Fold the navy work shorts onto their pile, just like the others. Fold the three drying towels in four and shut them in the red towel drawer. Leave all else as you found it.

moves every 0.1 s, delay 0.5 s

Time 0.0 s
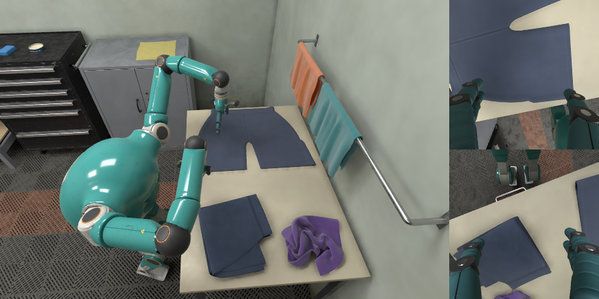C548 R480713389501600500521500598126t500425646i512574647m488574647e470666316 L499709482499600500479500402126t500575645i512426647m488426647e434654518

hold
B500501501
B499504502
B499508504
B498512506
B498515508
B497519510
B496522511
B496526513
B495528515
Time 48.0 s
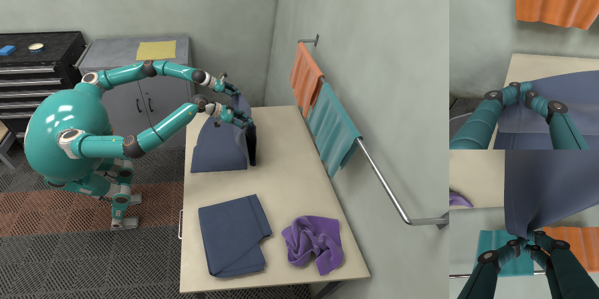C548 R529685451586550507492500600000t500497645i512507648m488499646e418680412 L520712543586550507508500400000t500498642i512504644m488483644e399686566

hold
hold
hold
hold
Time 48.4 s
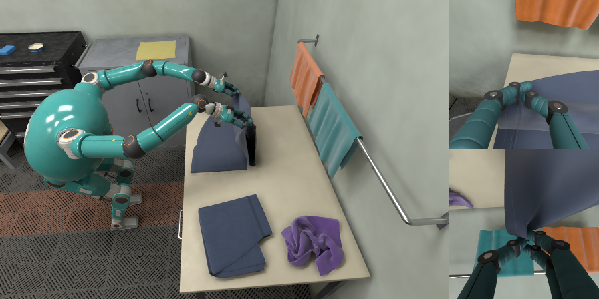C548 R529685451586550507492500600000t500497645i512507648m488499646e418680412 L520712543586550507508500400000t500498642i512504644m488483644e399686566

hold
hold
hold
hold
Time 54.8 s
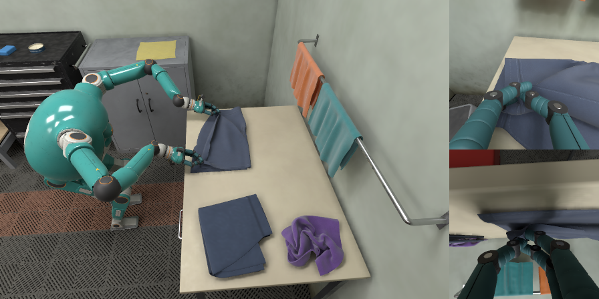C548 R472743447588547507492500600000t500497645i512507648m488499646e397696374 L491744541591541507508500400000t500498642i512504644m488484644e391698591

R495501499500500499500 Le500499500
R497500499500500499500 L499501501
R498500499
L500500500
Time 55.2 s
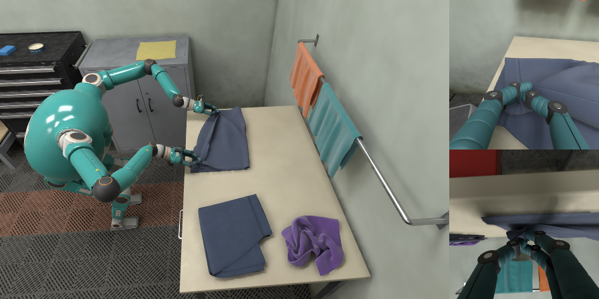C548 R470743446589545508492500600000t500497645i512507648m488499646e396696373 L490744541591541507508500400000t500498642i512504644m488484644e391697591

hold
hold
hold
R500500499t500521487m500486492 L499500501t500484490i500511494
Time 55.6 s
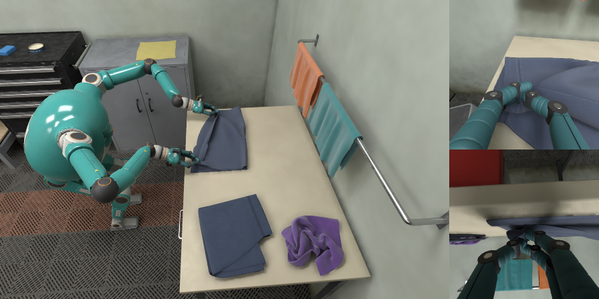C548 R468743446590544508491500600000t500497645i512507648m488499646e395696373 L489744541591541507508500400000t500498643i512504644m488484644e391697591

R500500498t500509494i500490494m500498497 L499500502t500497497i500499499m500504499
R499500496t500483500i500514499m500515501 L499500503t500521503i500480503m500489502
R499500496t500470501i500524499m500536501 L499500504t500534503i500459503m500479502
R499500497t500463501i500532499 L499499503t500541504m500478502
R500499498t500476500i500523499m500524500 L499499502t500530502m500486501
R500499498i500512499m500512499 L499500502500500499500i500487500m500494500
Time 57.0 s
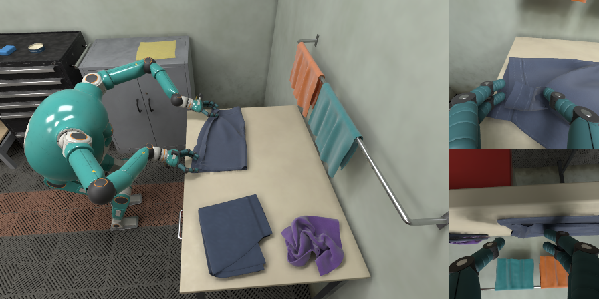C548 R467743443589544508492500600063t500459645i512539646m488539647e393695371 L488744543591540507508500400061t500540645i512462647m488461647e389697594

R499500497 L499499502
R495499497 L495498502
R490497498 L490497502
R485496497500500501500 L485496501500500501500
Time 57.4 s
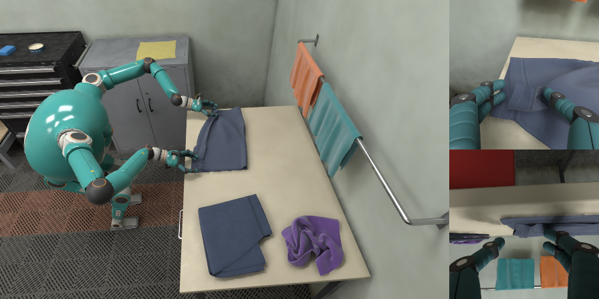C548 R467743442589544507492500600063t500459646i512539646m488539647e392695370 L488744544591540507508500400061t500540645i512462647m488461647e389697594

R483494496500500502500 L482495501500500502500
R481492495500500503500 L481492501500500504500
R481490495499500504500 L481491501500500505500e492484508
R486491497499500504500e490495495 L485490501500500504500
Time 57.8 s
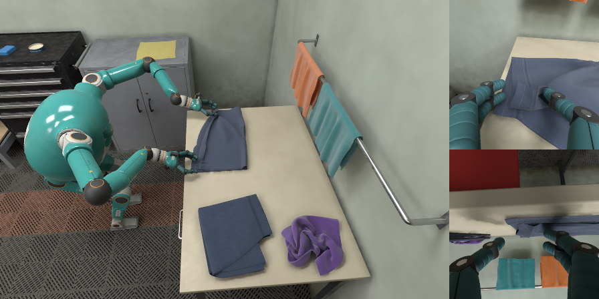C548 R465743441589544508492500600063t500459646i512539646m488539647e390694369 L486743545591540507508500400061t500540645i512462647m488461647e388696596

R491492498500500503500e492503496 L490491501500500503500
R494493499500500503500e493510494 L493493500500500503500
R494492500500500503500e495514495 L493492500500500503500
R494491498500500504500e494513495 L492490501500500504500
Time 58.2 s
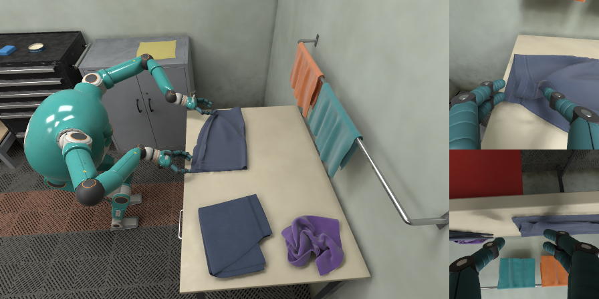C548 R457739439588548507492500600063t500459646i512539646m488539647e385690366 L478740545589545507508500400061t500540645i512462647m488461647e384692600

R494484497499500506500e494500497 L492485501499500506500
R495479498499500507500 L492480500499500508500
R497478499499500507500 L493480500499500508500
R498484500500500507500 L495485500500500507500
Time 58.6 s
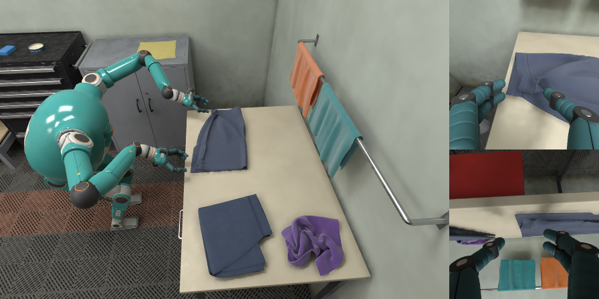C548 R454736438585552507492500600063t500459646i512539646m488539647e382693364 L474737546587549507508500400061t500540645i512462647m488461647e382688601

R499492500 L498492500500500504500
hold
R500500500 L500500500
hold
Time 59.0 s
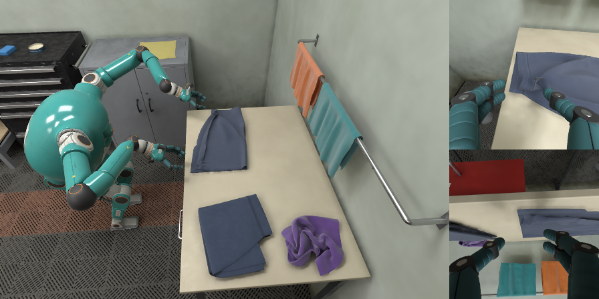C548 R452729437580560506492500600063t500459646i512539646m488539647e380691363 L470729546582557507508500400061t500540645i512462647m488461647e380681602

R501500501t500495500i500505500m500505500 L500500499500500501500t500505500i500495499m500495500
R504500506500501502500t500487500i500513500m500514500 L501500495500502502500t500513500i500486499m500487500
R507500513500503503500t500483500i500521500m500521500 L503500491501504503500t500518500i500479500m500479500
R511500519501504504500t500475500i500521501m500523500 L505500487502506505500t500525500i500474500m500475500
R514500522501505505500t500484500i500515500 L506500485502508507500t500520500i500484500m500484500
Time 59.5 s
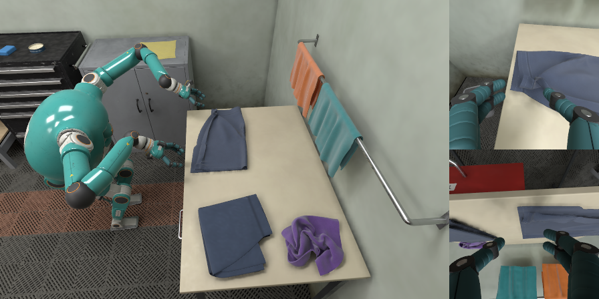C548 R451727437578563507492500600063t500459646i512539646m488539647e380690363 L470727546580560507508500400061t500540645i512462647m488461647e380680602

R515500523501505506500t500490500i500510500m500510500 L507500485501509507500t500513499i500487499m500488499
R515500522501505506500t500495499m500505499 L508501486501509507500t500504500m500493499
R515501520501505506500 L510501488502509507500t500503500
R516502519501505506500t500499500 L510501489502508507500t500502500i500499500m500498500e508496487
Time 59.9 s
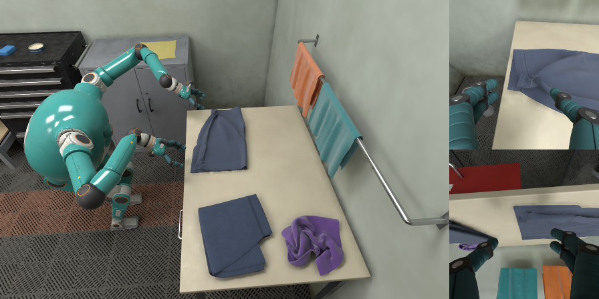C548 R455727443574567504496498600109t500436646i512562647m488562647e390699368 L471727542576565503502502400110t500564646i512437647m488437647e381679600

R516502517501505506500 L511502490502508507500
R516502515501504506500 L512503491502509507500
R516503513501504506500 L513503492502509507500
R517503512501505506500 L513503493502508507500
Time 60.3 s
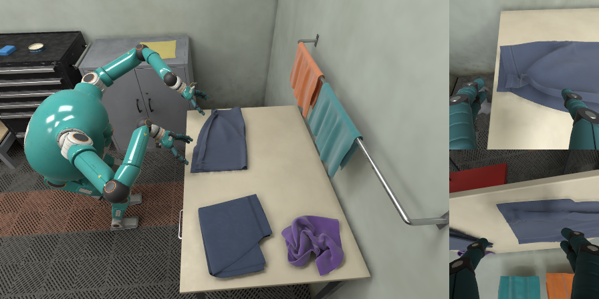C548 R460727451569573500503497600122t500430645i512569647m488569647e404706381 L474728537570572496490504401126t500572646i512428646m488428646e384678595

R517504510501505506500 L514504495502508507500
R517504508502505505500 L515504496502508507500
R518505506501504504500 L515505496501506506500
R519506505501502503500 L517507497501504504500
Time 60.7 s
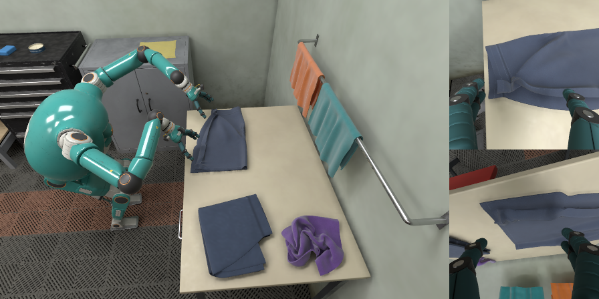C548 R467729458561579497510496599123t500430646i512569647m488569646e412708392 L479729533561579490477505403126t500573645i512428646m488428647e389678589

R521510503 L520511500
R521514502 L522515502500501500500
R517518501 L517517502
R510519501 L511519502
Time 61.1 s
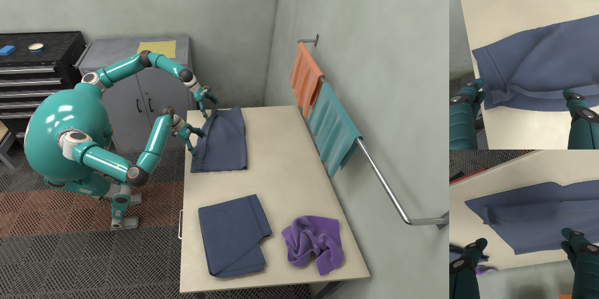C548 R475731462554584494518496598122t500430646i512569647m488569646e416709401 L486731530550585485466504406126t500573646i512428646m488428647e394681581

R504518500 L505519501
R500517500 L501518501
R499514500 L499515500
R499511500 L498511500
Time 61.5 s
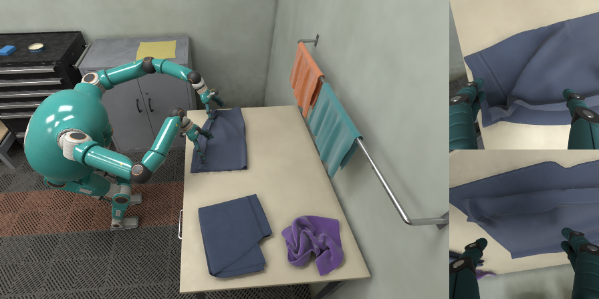C548 R483736462553585494518495598122t500430646i512569647m488569646e417711404 L493737531549586485464504407126t500573646i512428646m488428647e398687573

L499506500
R499502500 L500502500
hold
R500500499
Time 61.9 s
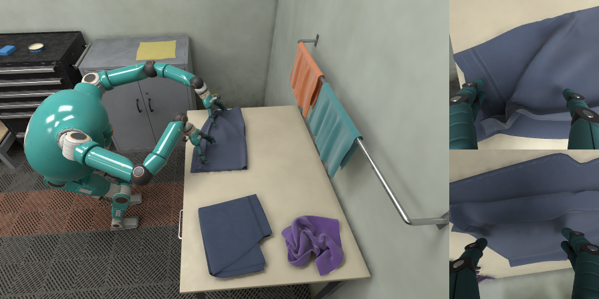C548 R484744463553584494518495598122t500430646i512569647m488569646e417715404 L494744531549586485464504407126t500573646i512428646m488428647e398691573

hold
hold
R498500500 L498501500
R496501500 L496503500
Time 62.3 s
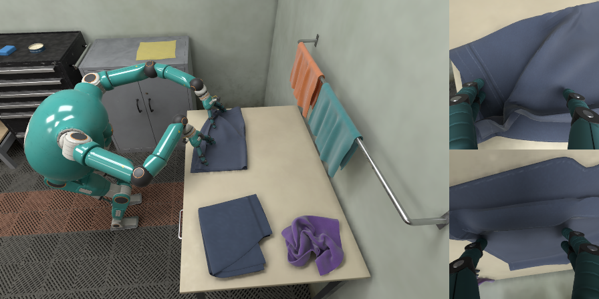C548 R483745463553584494518495598122t500430646i512569647m488569646e417716403 L494746531550586485464504407126t500573646i512428646m488428647e398692573

R492502499 L493503501
R489501498 L490502501
R488500498 L488500501
R488500499 L487500501
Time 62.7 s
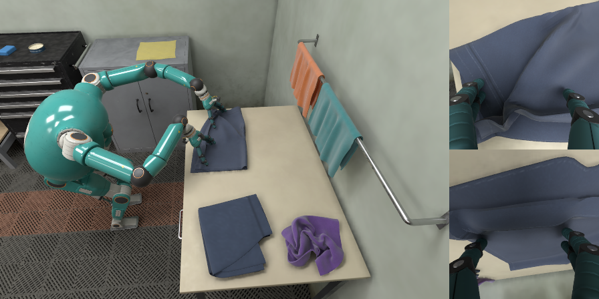C548 R483745462553584494518495598122t500430646i512569647m488569646e416716403 L494746531549586485464504407126t500573646i512428646m488428647e398692574

R487500498 L486500502
R487500497 L486500502
R487500497e497497493 L486500502e494492511
R487500498 L486500502
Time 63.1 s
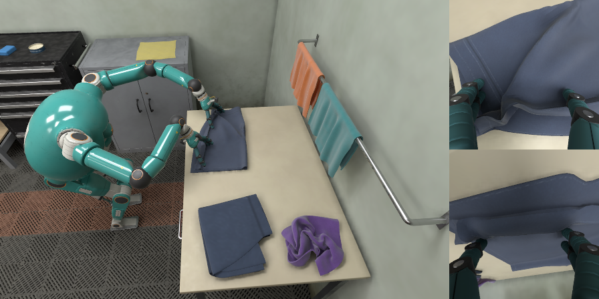C548 R479745462553584494518495598122t500430646i512569647m488569646e415716401 L490747531550586485464504407126t500573646i512428646m488428647e397691578

R486500498 L487500501
R486501498 L487500501
R487500497 L487500502
R488500497 L487500502
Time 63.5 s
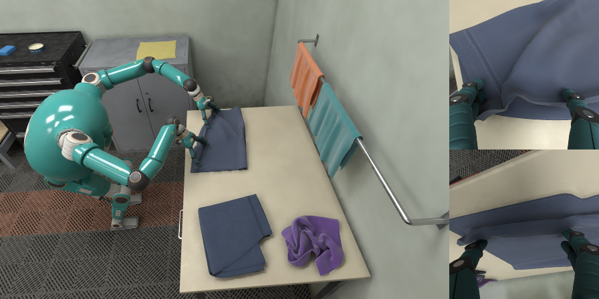C548 R473746461554584494518495598122t500430646i512569647m488569646e414716398 L484747532550585485464504407126t500573646i512428646m488428647e394688583

R487500497 L487500502
R487500498 L487500502
R488500498 L487501502
R489501498 L488501502
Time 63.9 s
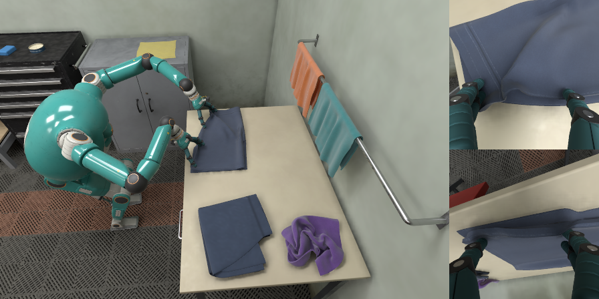C548 R467745460554584495518495598122t500430646i512569647m488569646e413716395 L477747533550586485464504407126t500573646i512428646m488428647e391686588

R491501498t500500499 L491500502
R493500499t500499499 L493500501
R496500500 L496500500
hold
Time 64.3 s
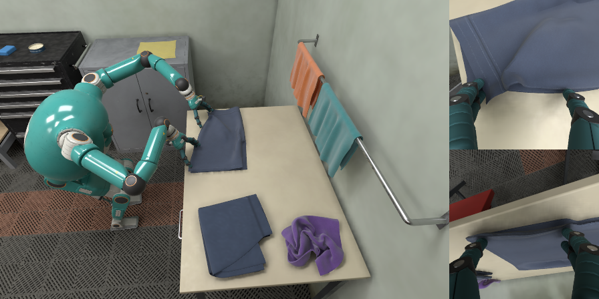C548 R462745459554584495518495598122t500430646i512569647m488569646e411716393 L472747533550586485464504407126t500573646i512428646m488428647e389685592

hold
hold
R499498500t500501500m500498500 L499499501t500499500i500501500m500501500
R496490501499499501500t500510500i500492499m500490500 L496490502500498501500t500490500i500510500m500509500
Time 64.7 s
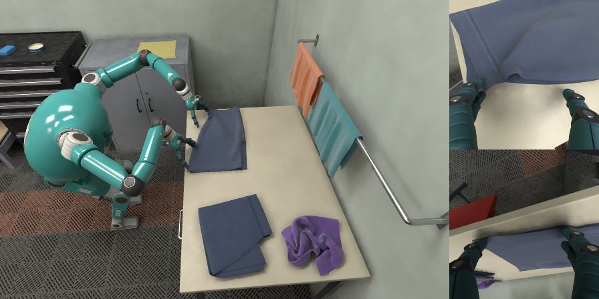C548 R459746458554584495518495598123t500430645i512569647m488569646e411716392 L469747534549586485464504407126t500573646i512428646m488428647e387684594

R493479503499497501500t500513500i500489499m500487500e503481500 L492480504499496502500t500488500i500512500m500512500
R489470506498495502500i500489499m500488500e505468502 L488470505498494504500t500489500i500511500m500511500
R485468507498494503500t500507500i500488500m500488500e504464503 L485467507498493505500t500493500i500511500m500511500
R483478509498493504500t500505500i500487500m500487500e502469502 L484476508499492506500t500495500i500512500m500511500
R482490510498493504500t500505500i500487500m500487500e502479504 L483489508499492506500t500495500i500511500m500511500
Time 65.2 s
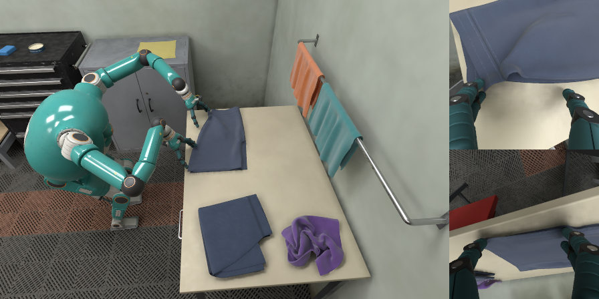C548 R458744458553585494517496598117t500433645i512567647m488566646e411715392 L469746534549586485465504406122t500570646i512431647m488431647e387684594

R481497512498494503500t500506500i500488500m500488500e503488505 L483497509498492505500t500494500i500511500m500511500
R480499514498494503500t500508500i500488500m500488500e504490507 L483498509498492505500t500493500i500512500m500511500
R480498515498493503500t500509500i500488500m500489500e504487509 L483497510498493505500t500492500i500512500m500511500
R479499516498493504500t500509500i500495500m500495500e504485509 L483499509498493506500t500491500i500512500m500512500
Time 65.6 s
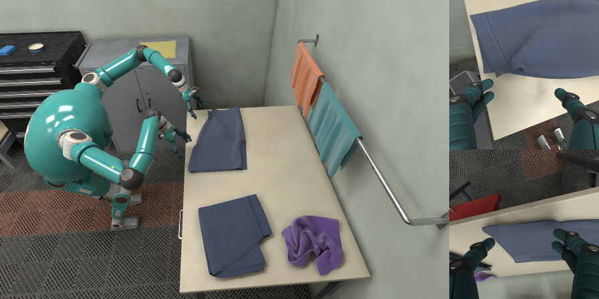C548 R451732462550587497508500600086t500445645i512549646m488547646e412702393 L462733538544589489476499403092t500557646i512448647m488448647e383677596

R479499518498494504500t500509500i500495500m500496500e506486513 L483499510498492506500t500491500i500505500m500510500
R479500519498494503500t500512500e507489516 L482499510498492506500t500491500i500505500m500505500
R479500520498493503500t500502500i500497500m500497500e507489517 L482499510498492506500t500491500m500503500
R479498521498493503500t500509499i500490499m500491499e506486519 L483497509498492505500t500500499i500502500e495497504
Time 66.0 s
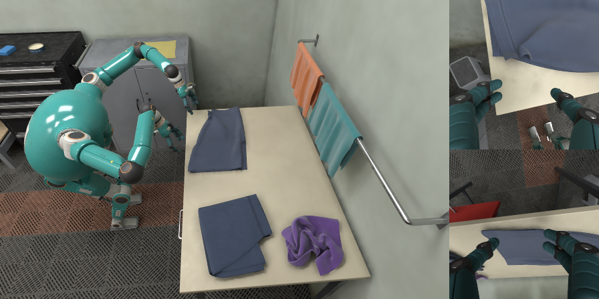C548 R443731468546589499498503600063t500454645i512535646m488534646e414697396 L454733542539592490488495401070t500549646i512462647m488461647e380675600

R477500523498493504500t500502500i500499500m500499500e507488523 L482500510498492505500t500494499i500507499m500507499e490497508
R477500525498493504500t500510498i500494499m500494499e506486525 L481500511498492505500t500496500i500501500m500501500e489496508
R477499526498494503500t500501500i500504500m500504500e507488528 L481498511498492505500t500495500
R476499527498494503500e507492532 L482499511498493506500i500501500m500500499
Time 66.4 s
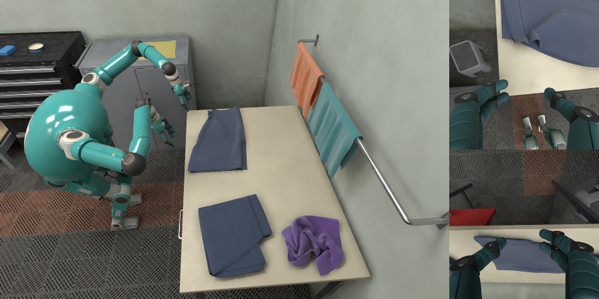C548 R435731476543590500489505599051t500464646i512532646m488532647e416691402 L447732545533594491499491400054t500539646i512467647m488468647e376674603

R475500529499493503500i500504501m500504501e506493532 L482499511498493506500t500497500i500499500m500499500
R475500530499493503500e502484533 L481500512498492506500t500498500
R475499531498494504500e501485537 L481499512498492505500
R474499533498494504500e501492540 L481499512499492505500
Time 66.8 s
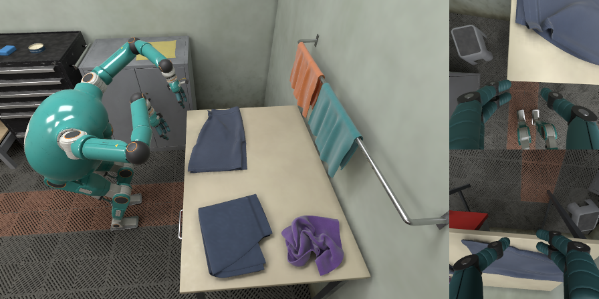C548 R425731486538592501479507598039t500471644i512527646m488527646e419685413 L439732550527596492512489401047t500535646i512470647m488470647e371672607

R474500534498493503500e500496541 L481499512499492505500
R474500535498493503500 L481500511498492506500
R473499537498493503500 L481500512498493506500
R472500538499493503500 L480500513498493506500
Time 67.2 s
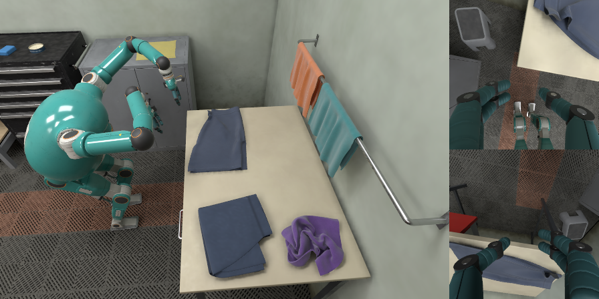C548 R414731499534594502470509595046t500468645i512531647m488531647e421680428 L431731555520598492524487404045t500532646i512470647m488470647e366672611

R471500540499493503500 L480500513498492505500
R471500541498494503500 L480500513498492505500
R470500542498494503500 L480500513498492506500
R469500543499493503500 L480500513498492506500
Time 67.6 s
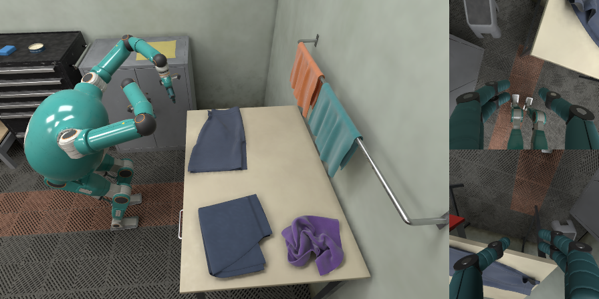C548 R401731516529596502459511590046t500468645i512531647m488531647e420679447 L422731560512599491537487408046t500532646i512469647m488470647e360672615

R471500541499493503500e477498541 L481500512498493505500
R475500537499495503500e477497535 L483500512499494504500
R480500530500496502500 L486500509499495503500
R485500521500497502500 L490500506499497503500
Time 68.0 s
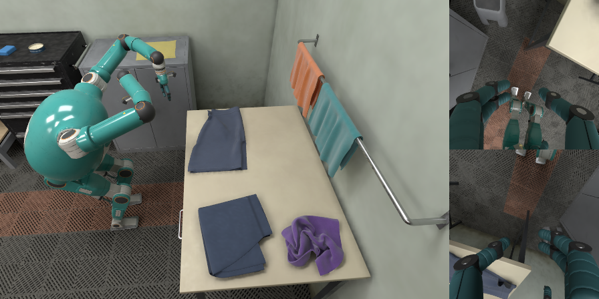C548 R390731532525597501451511586046t500468645i512531647m488531647e414679467 L414731565506599490548488413046t500532646i512469647m488470647e352673619

R492500511500498501500
R498500504 L499500501500499501500
hold
hold
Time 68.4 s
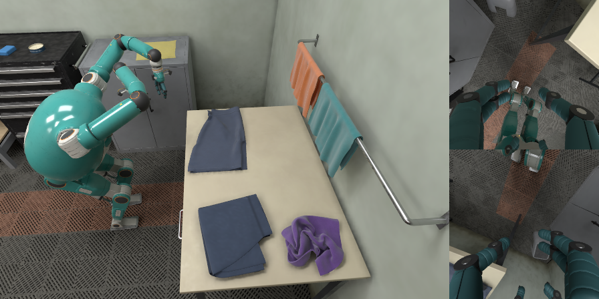C548 R379731548521598501444511582046t500468645i512531647m488531647e404678483 L406731570502599488556489418046t500532646i512469647m488470647e346675622

hold
B506504495
B515510486
B526516476
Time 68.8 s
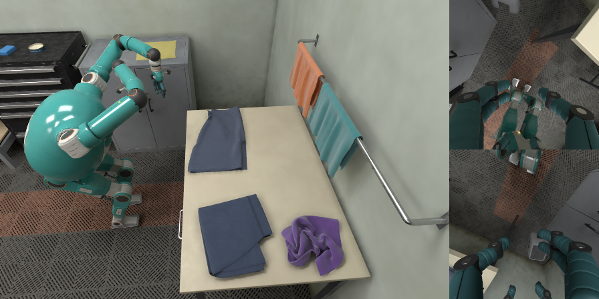C548 R377731551520598501442511581046t500468645i512531647m488531647e402678485 L405731571500599487558490419046t500532646i512469647m488470647e345675622

B537522468
B545526461
B550529456
B553531453
B555532452
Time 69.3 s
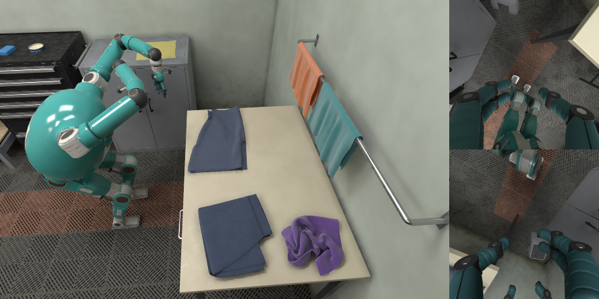C548 R383731552520598501445510583046t500468645i512531647m488531647e407678486 L412731571500599488555490417046t500532646i512469647m488470647e355675626

B553531453
B550529456
B544526461
B535521469
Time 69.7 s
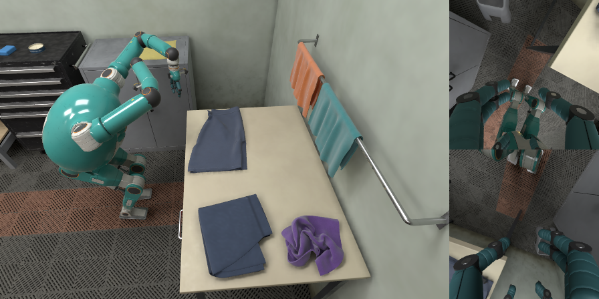C548 R406731557520598499455510589046t500468645i512531647m488531647e425678489 L437731573498599488545490412046t500532646i512469647m488470647e391675634

B525515477
B514509487
hold
B500500499
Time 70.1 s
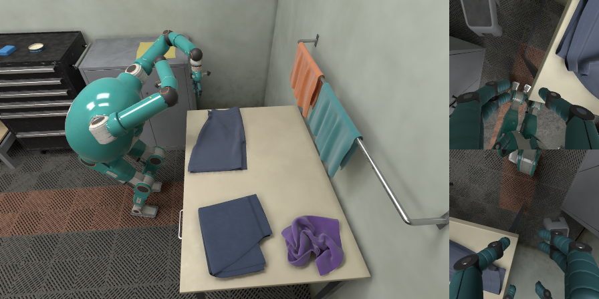C548 R435731559519598496467510594046t500468645i512531647m488531647e443678489 L468731571496599488533490406046t500532646i512469647m488470647e428675637

B501500499
B502502498
B504503497
B504503497
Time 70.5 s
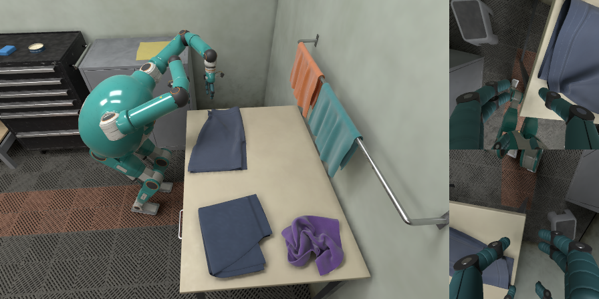C548 R448731559519598495473510596046t500468645i512531647m488531647e450678489 L481731568495599488527490404046t500532646i512469647m488470647e442675637

B505503496
B505503495
B506504495
B507504494
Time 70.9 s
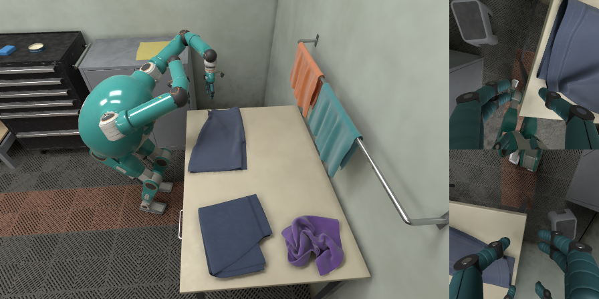C548 R448731559519598495473510596046t500468645i512531647m488531647e450678489 L481731568496599488527490404046t500532646i512469647m488470647e443675637

B507504494
B507505493
B508505493
B509505492
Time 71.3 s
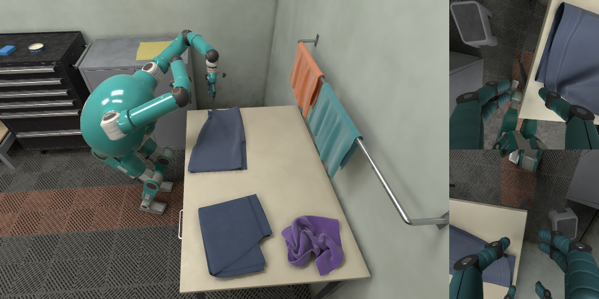C548 R451731559519598494474510596046t500468645i512531647m488531647e452678488 L484731568496599488526490404046t500532646i512469647m488470647e447675637

B509505492
B509506492
B509506492
B509506492
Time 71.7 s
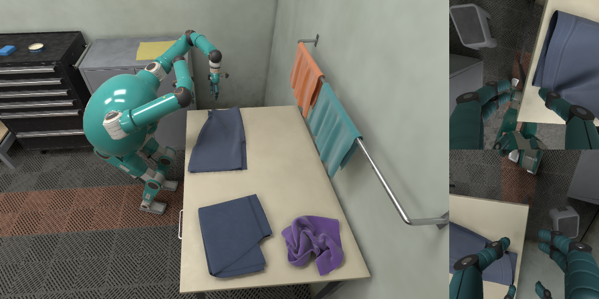C548 R455731558519598494476510597046t500468645i512531647m488531647e455678488 L488731567495599488524490403046t500532646i512469647m488470647e452675637

B509506492
B509506492
B509506492
B509505492
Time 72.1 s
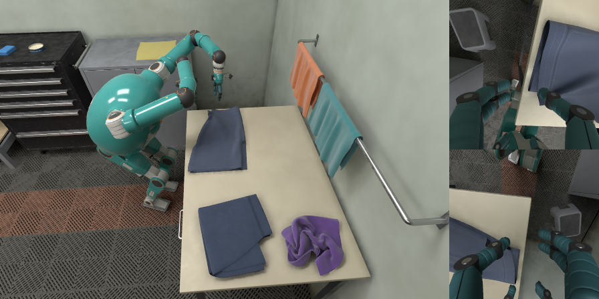C548 R460731558519598494479510597046t500468645i512531647m488531647e458678488 L494731565495599488521490403046t500532646i512469647m488470647e459675636

B509505492
B508505492
B508505492
B508505493
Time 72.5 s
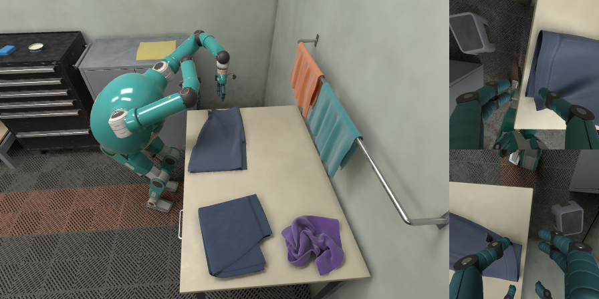C548 R465731557519598493481510598046t500468645i512531647m488531647e462678487 L499731564495599489519490402046t500532646i512469647m488470647e466675636

B507505494
B506504494
B506504495
B505503495
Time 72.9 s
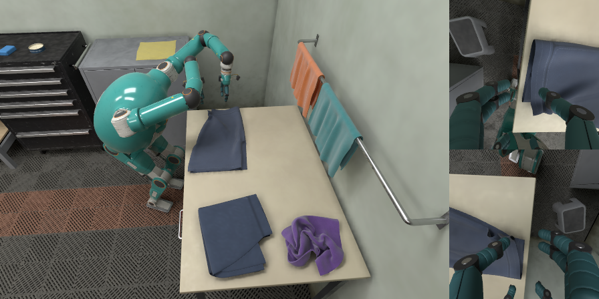C548 R470731556519598493484510598046t500468645i512531647m488531647e465678486 L504731562495599489517490402046t500532646i512469647m488470647e473675635

B505503496
B504503497
B503502497
B502501498
